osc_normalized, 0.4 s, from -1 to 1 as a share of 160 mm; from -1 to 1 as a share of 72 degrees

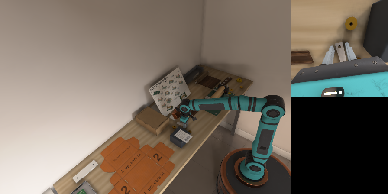R 630 10 24, 0 0 -100, 16 99 0, 35. Base. Camera 349 1047 1269, 39 -66 -64, -90 -41 -13

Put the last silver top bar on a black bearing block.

[-0.002, 0.000, -0.040, 0.000, 0.000, 0.000, 0.36, 0.000, 0.000, 0.000]
